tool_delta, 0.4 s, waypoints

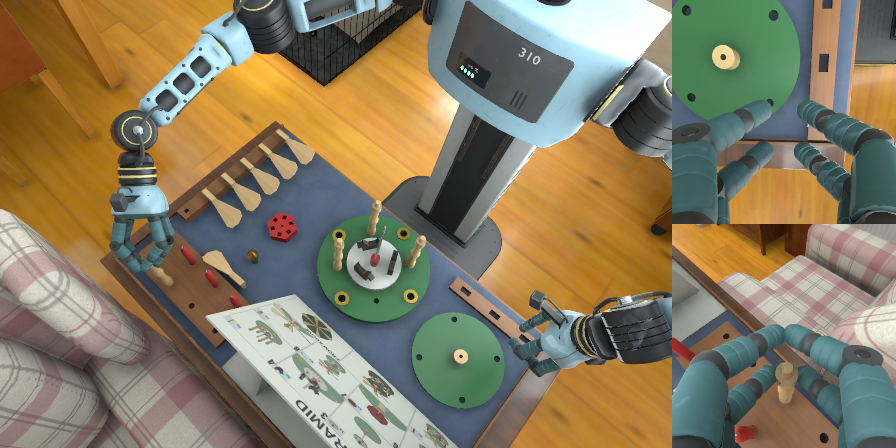R -310 731 277, 3 58 -82, -100 0 -4, 0, tips 19 -6 130, 19 7 130, -19 17 131, -19 -13 132. L 350 771 151, -21 97 12, 68 5 74, 17, tips 19 17 131, 19 -17 131, -19 -16 131, -19 16 131. Base. Camera 884, 2 90 44, 100 -3 0

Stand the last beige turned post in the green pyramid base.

R512500491t500502500i500497499m500494498r500507498 L500500500500500500499i500500500m500500500r500500500 B500500500
